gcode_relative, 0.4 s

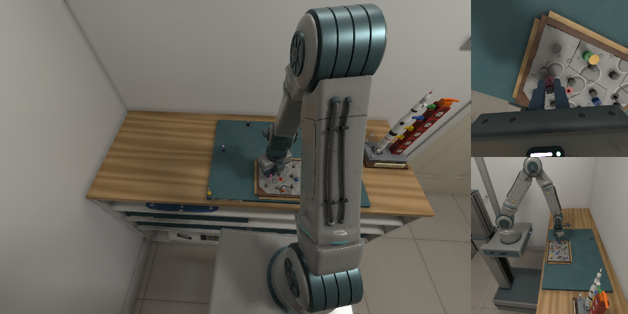R 417 65 62, 0 1 -100, 50 -87 -1, 14. Base. Camera -4 158 756, 57 6 -82, 10 -99 0

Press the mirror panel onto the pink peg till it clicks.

G91 G1 X-0.1 Y-0.9 Z-2.6 A0.0 B0.0 C0.0 S0.0
